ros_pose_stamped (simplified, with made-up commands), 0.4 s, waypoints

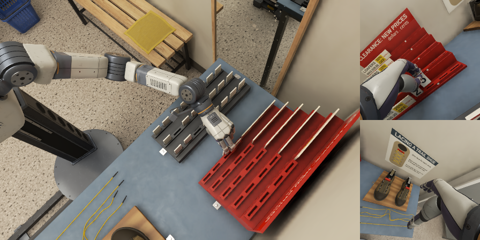R 498 7 506, 0 0 -100, 100 0 0, 96, tips 15 -12 123, 21 106 124, 4 106 125, -13 107 122, -28 104 102. L 519 609 83, 42 2 -91, -91 -4 -42, 0, tips 19 -61 114, 22 -73 128, 3 -69 128, -9 -33 67, -20 -33 62. Base. Camera 713 439 990, -37 10 -92, 55 82 -13
right_pose: {position: {x: 0.4984, y: 0.0067, z: 0.5061}, orientation: {x: -0.707, y: -0.707, z: 0.000, w: 0.000}}
right_gripper: {position: 0.0960}
right_thumb: {thumb_x: 0.0149, thumb_y: -0.0120, thumb_z: 0.1231}
right_index: {index_x: 0.0211, index_y: 0.1056, index_z: 0.1242}
right_middle: {middle_x: 0.0039, middle_y: 0.1063, middle_z: 0.1253}
right_ring: {ring_x: -0.0125, ring_y: 0.1067, ring_z: 0.1216}
right_little: {little_x: -0.0281, little_y: 0.1044, little_z: 0.1022}
left_pose: {position: {x: 0.5192, y: 0.6091, z: 0.0829}, orientation: {x: -0.705, y: 0.676, z: -0.150, w: 0.155}}
left_gripper: {position: 0.0000}
left_thumb: {thumb_x: 0.0192, thumb_y: -0.0605, thumb_z: 0.1144}
left_index: {index_x: 0.0220, index_y: -0.0733, index_z: 0.1277}
left_middle: {middle_x: 0.0029, middle_y: -0.0691, middle_z: 0.1281}
left_ring: {ring_x: -0.0093, ring_y: -0.0326, ring_z: 0.0669}
left_little: {little_x: -0.0198, little_y: -0.0335, little_z: 0.0625}
base: {forward: 0.0000, left: 0.0000, turn_left: 0.000}

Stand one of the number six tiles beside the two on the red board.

right_pose: {position: {x: 0.4976, y: 0.0063, z: 0.5063}, orientation: {x: -0.707, y: -0.707, z: 0.000, w: 0.001}}
left_pose: {position: {x: 0.5275, y: 0.6111, z: 0.0698}, orientation: {x: -0.705, y: 0.675, z: -0.150, w: 0.158}}
left_thumb: {thumb_x: 0.0191, thumb_y: -0.0645, thumb_z: 0.1120}
left_index: {index_x: 0.0218, index_y: -0.0699, index_z: 0.1274}
left_middle: {middle_x: 0.0031, middle_y: -0.0671, middle_z: 0.1273}
left_ring: {ring_x: -0.0096, ring_y: -0.0326, ring_z: 0.0671}
left_little: {little_x: -0.0185, little_y: -0.0341, little_z: 0.0627}
base: {forward: 0.0001, left: -0.0001, turn_left: 0.000}
